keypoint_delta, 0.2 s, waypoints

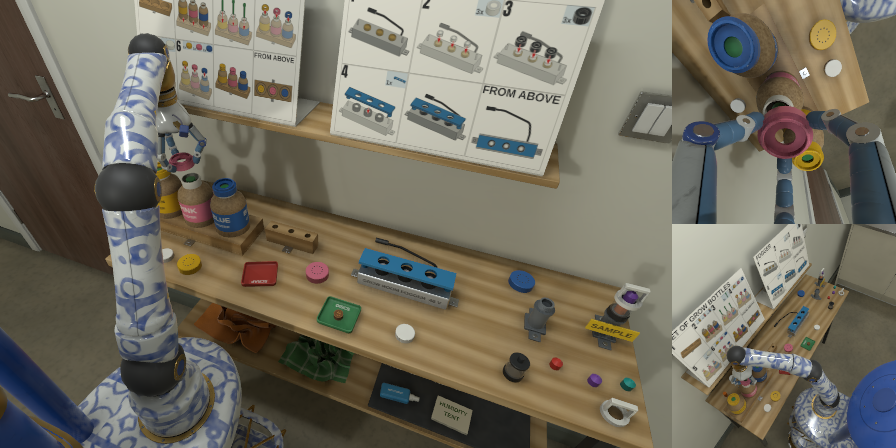R -375 517 824, 1 100 1, -99 1 -15, 50, tips 0 -32 146, 29 18 146, -29 17 146. Base. Camera 747, 0 66 75, 100 0 0

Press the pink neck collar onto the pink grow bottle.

R502509502485501499514500503t500530487i461478477m538480477 B500500500
